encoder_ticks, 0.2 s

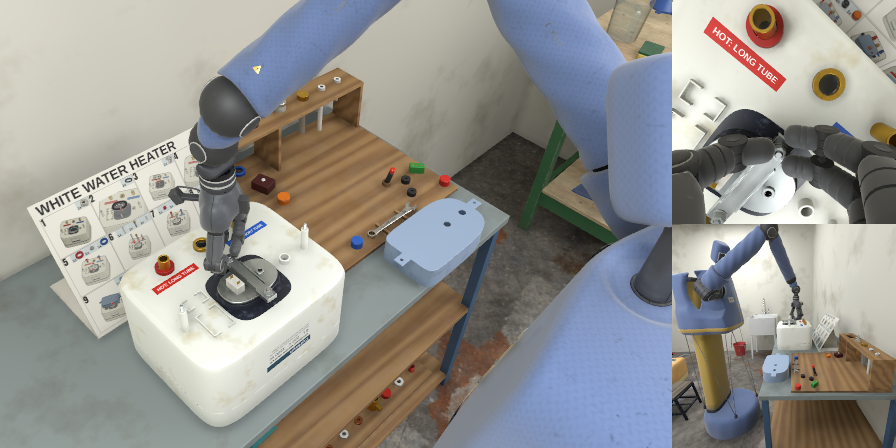R joints 128 3 -130 107 -44 27 -119, 680 93 232, -1 -1 -100, 64 -77 0, 7, tips 0 -20 159, 15 9 160, -15 9 160. Torso joints 706. Base. Camera -12 527 1113, 50 -52 -70, -67 -74 7
3508,2078,565,3268,1542,2355,698,7,0,-20,159,15,9,160,-15,9,160,706,0,0,2048

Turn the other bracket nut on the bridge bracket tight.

3508,2077,565,3268,1542,2355,698,0,0,-13,155,15,6,157,-15,5,157,706,0,0,2048
